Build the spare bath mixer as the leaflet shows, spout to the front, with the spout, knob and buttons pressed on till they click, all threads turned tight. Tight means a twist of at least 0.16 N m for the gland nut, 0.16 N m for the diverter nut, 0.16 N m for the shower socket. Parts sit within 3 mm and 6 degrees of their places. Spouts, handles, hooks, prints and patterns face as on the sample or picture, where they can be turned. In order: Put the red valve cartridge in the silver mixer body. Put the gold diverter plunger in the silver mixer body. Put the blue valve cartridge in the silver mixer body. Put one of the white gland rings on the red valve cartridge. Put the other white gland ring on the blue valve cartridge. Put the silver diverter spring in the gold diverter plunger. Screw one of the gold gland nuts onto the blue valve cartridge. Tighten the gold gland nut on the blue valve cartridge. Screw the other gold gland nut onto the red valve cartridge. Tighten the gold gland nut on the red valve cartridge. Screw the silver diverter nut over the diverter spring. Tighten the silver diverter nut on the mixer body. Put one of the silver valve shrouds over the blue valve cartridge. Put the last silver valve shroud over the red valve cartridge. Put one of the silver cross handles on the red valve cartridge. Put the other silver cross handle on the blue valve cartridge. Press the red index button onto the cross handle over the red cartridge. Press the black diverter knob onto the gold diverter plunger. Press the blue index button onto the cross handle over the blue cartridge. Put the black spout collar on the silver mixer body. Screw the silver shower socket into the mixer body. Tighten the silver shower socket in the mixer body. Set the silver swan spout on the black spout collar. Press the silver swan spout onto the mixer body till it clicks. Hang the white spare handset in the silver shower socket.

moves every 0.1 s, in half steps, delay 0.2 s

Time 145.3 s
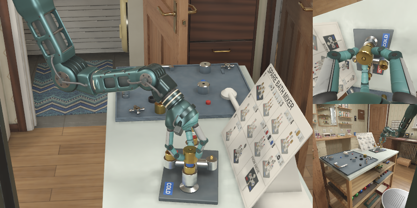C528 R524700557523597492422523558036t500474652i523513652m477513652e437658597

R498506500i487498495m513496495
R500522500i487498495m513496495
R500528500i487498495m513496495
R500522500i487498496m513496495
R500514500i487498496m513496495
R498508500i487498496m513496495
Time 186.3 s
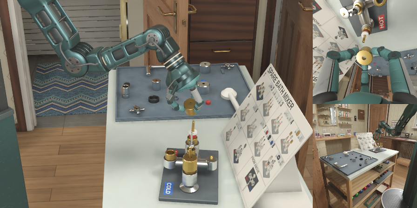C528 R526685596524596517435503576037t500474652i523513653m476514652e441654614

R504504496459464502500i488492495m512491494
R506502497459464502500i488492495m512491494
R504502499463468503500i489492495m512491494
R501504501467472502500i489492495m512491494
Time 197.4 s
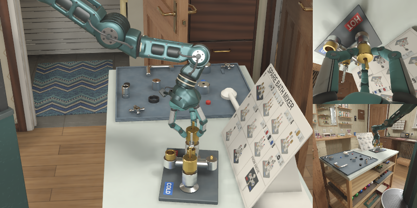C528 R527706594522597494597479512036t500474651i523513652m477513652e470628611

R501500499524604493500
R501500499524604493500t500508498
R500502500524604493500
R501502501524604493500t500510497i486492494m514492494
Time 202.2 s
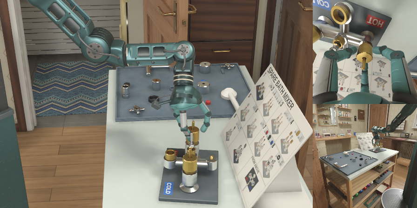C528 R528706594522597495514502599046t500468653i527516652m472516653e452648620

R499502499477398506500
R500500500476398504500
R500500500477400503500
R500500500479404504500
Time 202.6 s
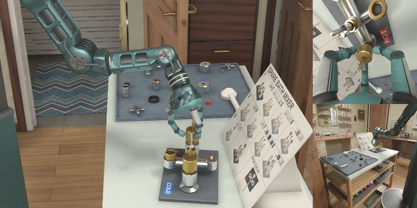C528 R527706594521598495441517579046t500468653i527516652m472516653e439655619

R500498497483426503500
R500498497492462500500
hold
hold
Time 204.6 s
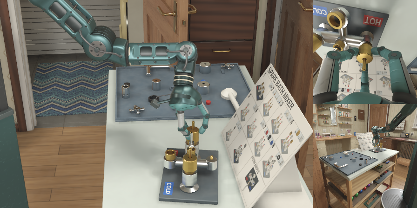C528 R527706594522597494561491579036t500474652i523513652m477513653e460640618

R501498501524604493500m514491493
R503498500524602493500t500510497i489493495m514491493
R503500500524602493500m514491493
R503500500524604493500m514491493
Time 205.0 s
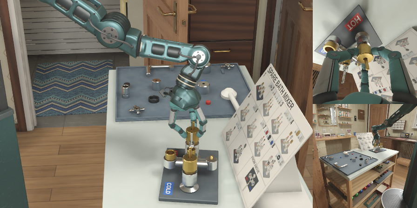C528 R527706594521598494597479512036t500474652i523513652m477513653e470627611

R503500500524604493500t500512496i487492494m515490492
R501502501524604493500i486492494m515490492
R501502501525604491500m514490493
R501502501525602491500t500514495i484491493m516489492
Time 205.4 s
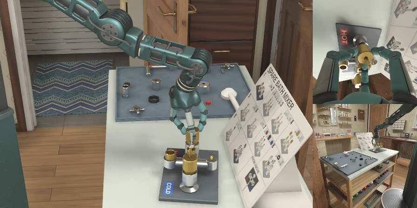C528 R527706594521598494575480437036t500474652i523513652m478513652e468628604

R501502501523604491500t500515494i483490492m517489492
R501502501523604491500m516489492
R501500501524604493500m516489492
R501500501525604491500m516489493
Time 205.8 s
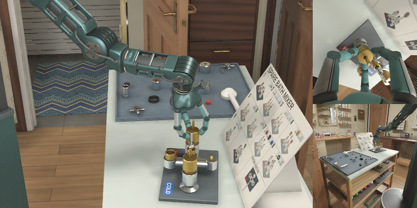C528 R527706594521598494509492401035t500474652i523513653m478512651e456641603

R501502501524602490500m516489493
R501502501523604491500m516489493
R503502500523604491500i483489491m515489493
R503504500523604491500m515489493
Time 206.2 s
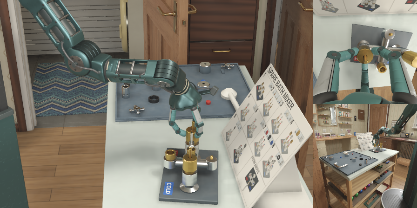C528 R527706594521598495437509423035t500474652i523513653m478512651e443652608

R503504500521600493500i483490492m515489494
R501504501520594494500i484490493m516489494
R503502500516574493500i484490493m516489493
R503502500508538494500i484490493m516488493
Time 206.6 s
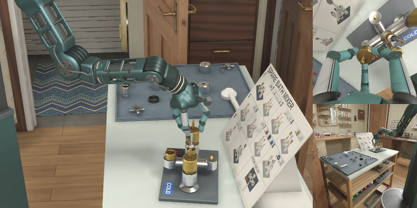C528 R527706594521598495403520488035t500474652i522513652m478513651e435657614

Ri484490493m516488492
Ri484490493m516488492
Ri484490493m516488492
Rt500508497i491494497m509493496
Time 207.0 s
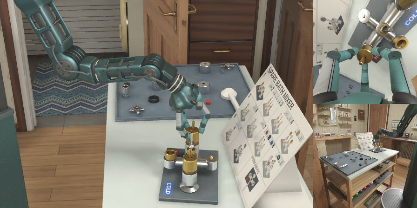C528 R527706594522597495403522505036t500473653i523513652m478513652e434657615

R501504501t500501500i499499500m501499500
R501504501499498501500t500499500i501500500m499500500
R501504499499496501500t500498500i501500500m499501500
R501504499494478503500t500498500i501500500m498501500
R499504499487446504500t500497500i501501500m498501500
R499502499482420504500i502501500m498501500
R500500500479404504500i502501499
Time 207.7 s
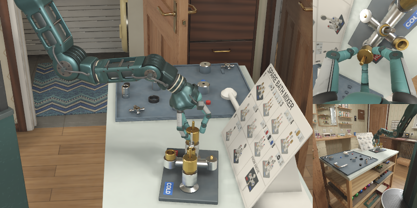C528 R528706594521598495402521493041t500471653i525515652m475514652e435657614

R500500500477398506500i500500499
R501500499477396506500t500499500m499501500
R501500499477396506500i500500501
R501500499477396506500
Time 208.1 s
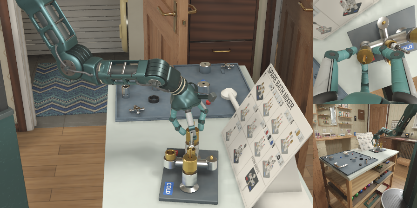C528 R527706594522597494431511429044t500469653i527515652m474515652e442652608

R500498500477396506500
R500498500477396506500i501500500
R501498501476396507500
R501500501476396507500
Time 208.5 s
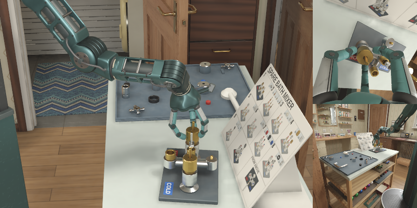C528 R528706594522597494500494400046t500468653i527516653m473516652e455642603

R501500501479398507500
R501498501479396507500
R499498501476396507500
R499500501475396506500
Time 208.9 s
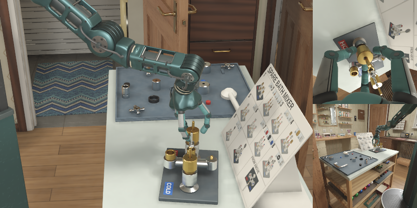C528 R528707594522597495570481431046t500468653i528516652m473516652e468628604

R499500501477396506500
R499500501477396506500
R499500501476398507500
R499500501475398506500
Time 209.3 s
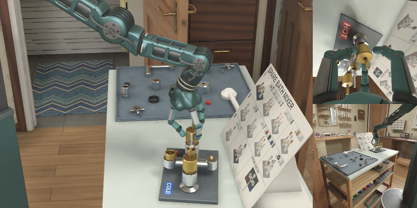C528 R528706594522597496597478504046t500468653i528516652m473516652e470627611

R499500501476396504500
R499500501476396504500
R500500500476398504500
R497500500475398506500
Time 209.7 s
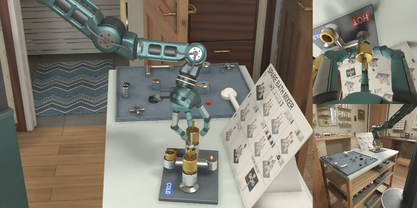C528 R528706594522597495567488573046t500468653i528516652m473516652e460640618

R497500500476396507500
R499502501477396506500
R500502500476396504500
R497500500476396504500
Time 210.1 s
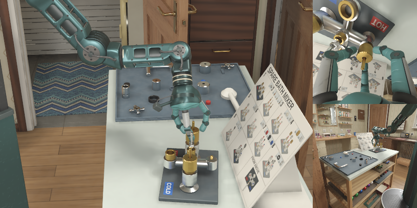C528 R528706594521598495497506600046t500468653i528516652m473516652e447651620

R499500499479398504500
R499500499479404504500
R500500497480412503500
R501500499484440501500
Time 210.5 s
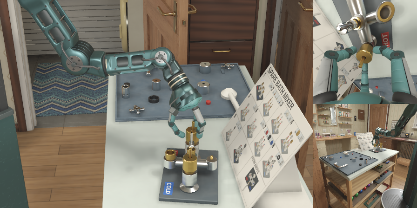C528 R528706594521598495429519568046t500468653i528516652m473516652e437657618

R501500499494474500500
R500500500
R499500499500500500500
hold
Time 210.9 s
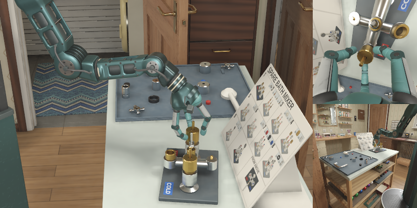C528 R528706594522597495410522537046t500468653i528516652m473516652e435657617

Rt500502500i499500500m501499500
Rt500506500i496498500m504498500
R499500501501502501500
R499500501501504501500t500506500i496498500m504498500
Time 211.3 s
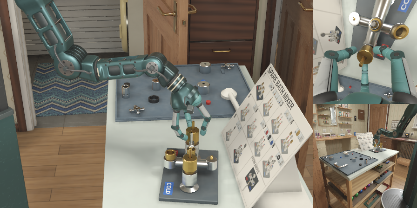C528 R528706594522597495410523537045t500469653i527516652m473515652e434657617

R501500501500504500500t500503499i498499499m502499499
R500502500506528497500t500513494i485491493m515492493
R499502501514560497500t500522489i473485485m526485485
R499500501518582496500t500527486i468482480m532482480
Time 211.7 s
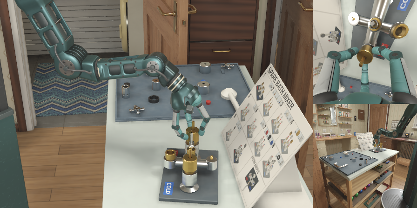C528 R528706594522597495411522541039t500473653i525514652m476514652e435657618

R500500503521596496500i469482481
R500498503523602494500
R500498503524606493500i470483483
R501498504524606493500
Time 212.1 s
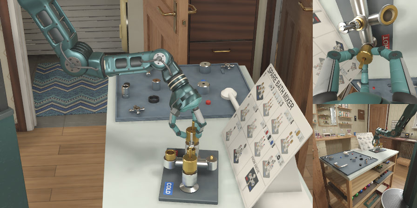C528 R528707594521598495445516582034t500475652i523513651m477513652e440655619

R503498503524606493500
R503498503525604494500t500524488m532481479
R503498503525604494500
R504498504524604493500
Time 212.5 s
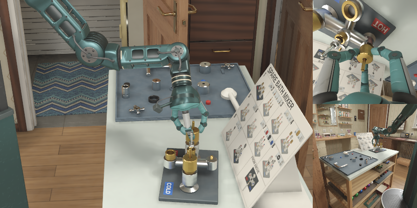C528 R527707594522597494520502598034t500476651i523513651m477513652e453647620

R506498503525604491500i470483482m533481478
R506498503525604491500
R506498503525604491500
R506498500525604491500
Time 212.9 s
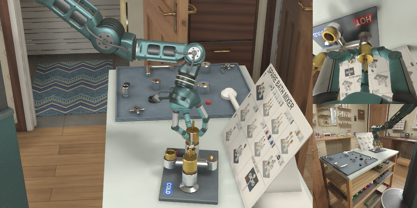C528 R527707594521598494587484547034t500477651i523513652m477513652e468631614

R506498500527604490500t500523489i469483480
R506498500527604490500
R506500500527606490500i468483480m533482478
R507500499527606490500i468483480
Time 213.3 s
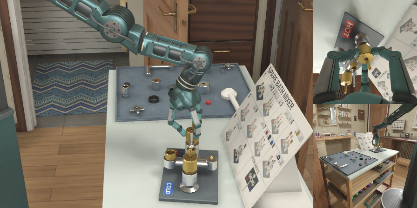C528 R527707594521598493593478471034t500477651i523513652m477513652e470625607

R506500497525604489500i468483479m532483479
R504500499525604489500t500523489i467483479m531483480
R504500499525604489500i467483479m530483482
R504500499525604489500i467483479m530484482
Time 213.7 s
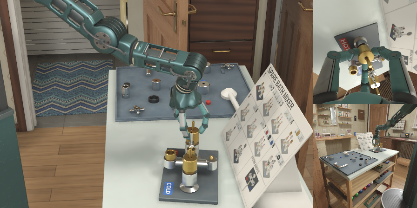C528 R527707594520598493544485412034t500476651i523514652m478513650e461636603

R504500499524606490500i467483479m530484483
R503500497523606489500i467483479m530484483
R503500500523606489500t500525488i468483479m529485484
R503500500523606489500i468483479m529485484
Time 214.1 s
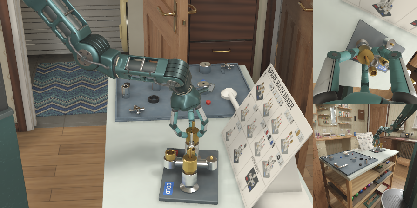C528 R527707594519598494469500405034t500475652i523513652m479512650e448648606

R504500499523608489500i467483479m528485484
R507500496524606490500t500527487i466482478m525487485
R506500497523600491500t500526487i467482479m527486484
R504500496518590493500m526486485
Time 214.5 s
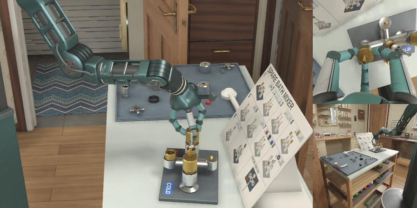C528 R527707594520598495413516454034t500473653i524514652m480511650e437656612

R504498499511556494500t500527486m528485484
hold
R501500499500508497500t500526487m530484482
Rt500524488m531484482
